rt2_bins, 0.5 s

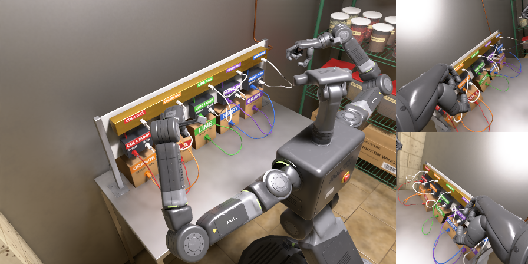R 342 -311 456, 21 42 -88, 79 47 41, 18, tips 17 24 106, 17 70 107, 7 43 74, -10 40 66, -21 39 59. L 342 310 456, 21 -43 -88, -78 46 -41, 18, tips 17 -24 107, 17 -70 108, 7 -44 74, -10 -40 66, -21 -39 60. Base. Camera -329 769 1103, 61 -47 -64, -65 -76 -6

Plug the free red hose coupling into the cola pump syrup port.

1 128 128 128 128 128 128 207 128 128 128 128 128 128 128 128 128 128 128 128 128 128 128 128 128 128 128 128 128 205 128 128 128 128 128 128 128 128 128 128 128 128 128 128 128 128 128 128
